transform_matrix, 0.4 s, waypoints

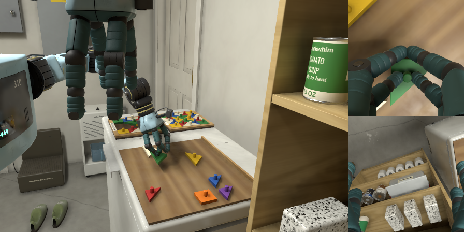R 406 -267 398, 0 0 -100, 0 100 0, 112, tips 19 -66 131, 19 66 131, -19 66 131, -19 -66 131. L 466 231 74, 38 -17 -91, -41 -91 0, 0, tips 19 7 131, 19 -6 131, -19 -10 131, -19 14 131. Base. Camera 474 -575 473, 4 95 -32, 100 -3 2
right matrix: -1.000 0.001 -0.002 0.406 0.001 1.000 0.000 -0.267 0.002 0.000 -1.000 0.398; gripper: 0.112; thumb: 0.019 -0.066 0.131; index: 0.019 0.066 0.131; middle: -0.019 0.066 0.131; ring: -0.019 -0.066 0.131
left matrix: 0.829 -0.406 0.385 0.466 -0.367 -0.914 -0.172 0.231 0.422 0.001 -0.907 0.074; gripper: 0.000; thumb: 0.019 0.007 0.131; index: 0.019 -0.006 0.131; middle: -0.019 -0.010 0.131; ring: -0.019 0.014 0.131
base: 0.000 0.000 0.000

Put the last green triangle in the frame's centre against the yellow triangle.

right matrix: -1.000 0.001 0.000 0.406 0.001 1.000 0.000 -0.266 0.000 0.000 -1.000 0.399
left matrix: 0.874 -0.267 0.405 0.456 -0.242 -0.964 -0.114 0.266 0.421 0.001 -0.907 0.095; thumb: 0.019 0.005 0.129; index: 0.019 -0.003 0.128; middle: -0.019 -0.004 0.129; ring: -0.019 0.008 0.129
